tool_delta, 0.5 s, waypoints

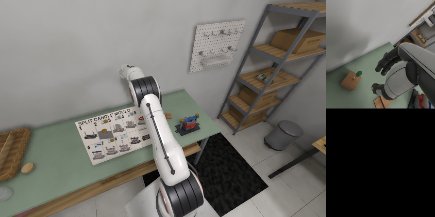R -146 672 851, 3 100 -2, 69 0 72, 36, tips 21 38 177, 34 95 178, 9 95 178, -14 57 94, -30 56 84. Base. Head -36 45. Camera 842, 0 70 71, 100 0 0

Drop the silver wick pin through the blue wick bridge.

R548489505499503460499t500500500i500501500r500500500l500500500 B500500500
